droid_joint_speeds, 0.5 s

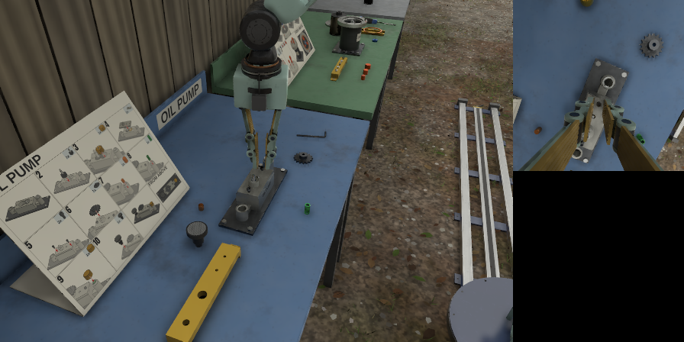R joints -15 48 87 0 45 -89, 874 228 94, -1 0 -100, -97 -24 1, 18. Torso joints 143. Camera 581 1038 700, 28 -75 -60, -94 -35 -1

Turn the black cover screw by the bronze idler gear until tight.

[0.00, 0.00, 0.01, -0.01, -0.01, -0.01, 0.93, 0.000]
